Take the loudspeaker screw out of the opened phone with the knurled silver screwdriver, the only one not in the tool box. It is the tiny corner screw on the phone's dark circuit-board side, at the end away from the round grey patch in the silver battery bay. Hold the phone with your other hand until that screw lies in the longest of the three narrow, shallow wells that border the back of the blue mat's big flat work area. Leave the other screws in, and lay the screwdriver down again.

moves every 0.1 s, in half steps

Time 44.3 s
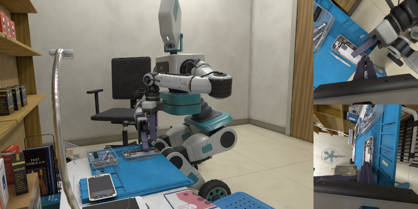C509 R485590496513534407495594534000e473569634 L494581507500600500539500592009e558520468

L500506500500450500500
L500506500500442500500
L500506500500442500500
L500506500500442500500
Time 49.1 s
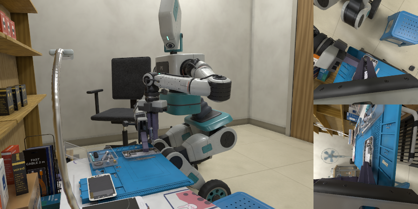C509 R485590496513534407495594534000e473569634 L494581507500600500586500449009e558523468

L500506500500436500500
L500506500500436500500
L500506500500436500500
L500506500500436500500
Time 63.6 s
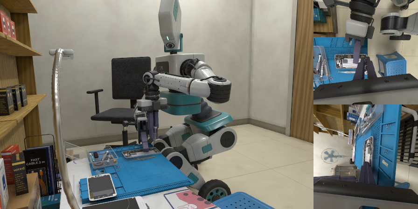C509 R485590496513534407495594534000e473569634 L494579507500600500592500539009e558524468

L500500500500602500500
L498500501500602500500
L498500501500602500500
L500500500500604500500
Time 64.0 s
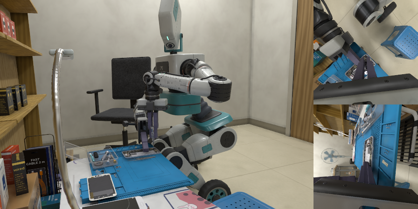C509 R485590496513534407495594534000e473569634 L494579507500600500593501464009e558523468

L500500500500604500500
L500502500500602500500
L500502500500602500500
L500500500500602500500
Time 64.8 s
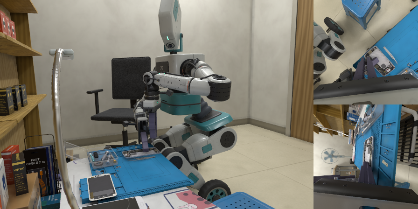C509 R485590496513534407495594534000e473569634 L494579508500600500465500406009e557522468

L501500502500604500500
L500500500500604500500
L500500500500602500500
L500500500500602500500
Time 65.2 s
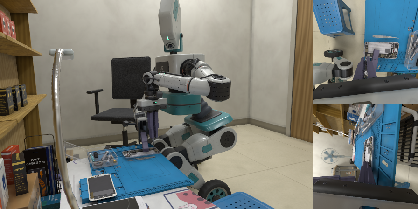C509 R485590496513534407495594534000e473569634 L494579508500600500409500458009e557522468

L500500500501602502500
L500500500501602502500
L502502499500604500500
L502500499500604500500
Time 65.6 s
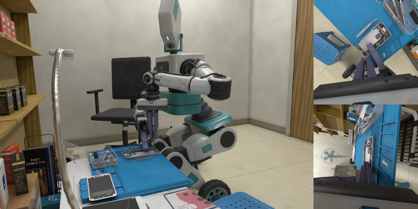C509 R485590496513534407495594534000e473569634 L494579508500600500406500534009e558521468

L499500498500602500500
L499500498500602500500
L500500500500602500500
L500500500500602500500
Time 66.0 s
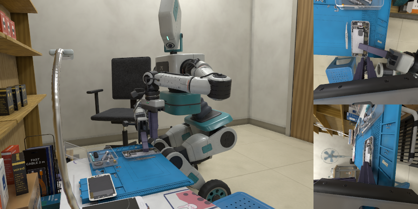C509 R485590496513534407495594534000e473569634 L494579508500600500456500590009e558521468

L500500500500604500500
L499500498500604500500
L499500498500596500500
L500500500500560500500
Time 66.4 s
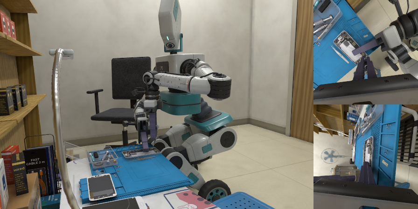C509 R485590496513534407495594534000e473569634 L494579507500600500530500595009e557521468

hold
L500502500
hold
L500504500
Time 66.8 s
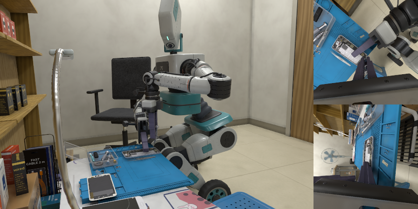C509 R485590496513534407495594534000e473569634 L494580507500600500539500592009e557521468

hold
L500502500
L500502500
hold
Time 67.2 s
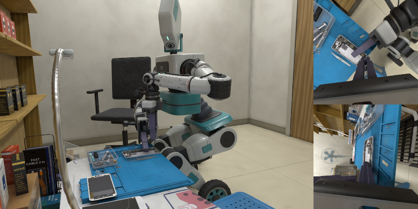C509 R485590496513534407495594534000e473569634 L494580508500600500539500592009e557521468

hold
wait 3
L499502498
hold
L500502500
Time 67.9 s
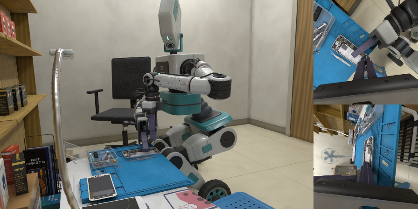C509 R485590496513534407495594534000e473569634 L494581507500600500539500592009e558521468

L500502500
hold
L500502500
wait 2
L500504500502474499500
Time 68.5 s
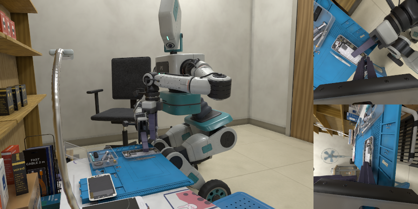C509 R485590496513534407495594534000e473569634 L494581507500600500539500592009e558521468

L500504500502446499500
L500504500500434500500
L501504502500434500500
L501504502500434500500
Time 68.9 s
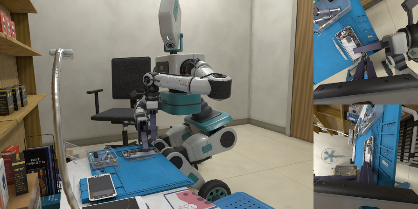C509 R485590496513534407495594534000e473569634 L494581507500600500496500600009e558521468

L500504500500434500500
L500504500500434500500
L500504500500434500500e499492498
L501504502500434500500
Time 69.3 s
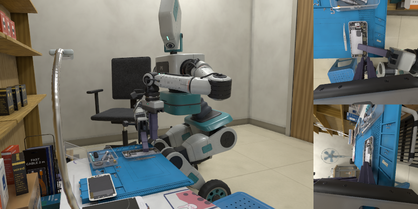C509 R485590496513534407495594534000e473569634 L494581507500600500449500586009e558521468

L500504500500434500500
L500504500500434500500
L500504500500434500500
L500504500500434500500
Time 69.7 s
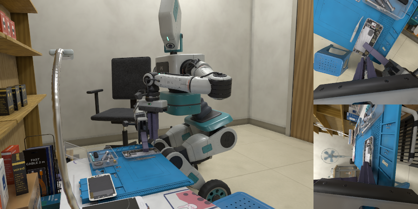C509 R485590496513534407495594534000e473569634 L494581507500600500414500552009e558520468

L500504500500434500500
L500504500500434500500
L500504500500438500500
L500504500500460500500
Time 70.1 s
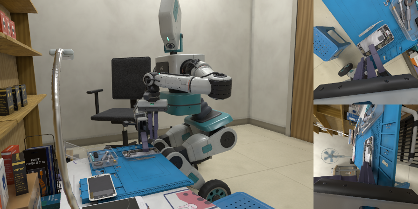C509 R485590496513534407495594534000e473569634 L494581507500600500400500506009e558521468

hold
hold
hold
L500504500499472498500
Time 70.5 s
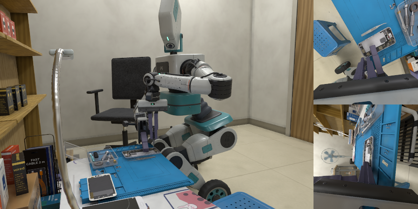C509 R485590496513534407495594534000e473569634 L494581507500600500400500500009e558521468

L500504500499446498500
L500504500500436500500
L500504500500436500500
L500504500500436500500
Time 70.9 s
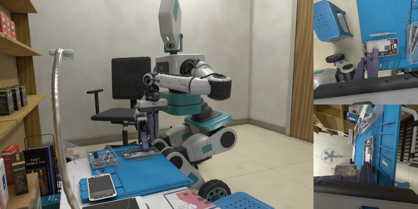C509 R485590496513534407495594534000e473569634 L494581508500600500409500458009e558522468

L500504500502436499500
L500504500502436499500
L500504500500434500500
L500504500500434500500
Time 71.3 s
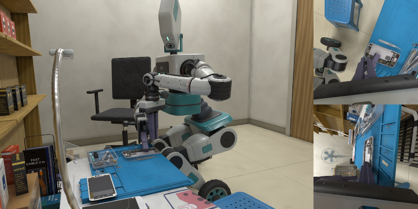C509 R485590496513534407495594534000e473569634 L494581507500600500439500421009e558522468

L500504500500436500500
L500504500500436500500
L498504501500434500500
L498504501500434500500
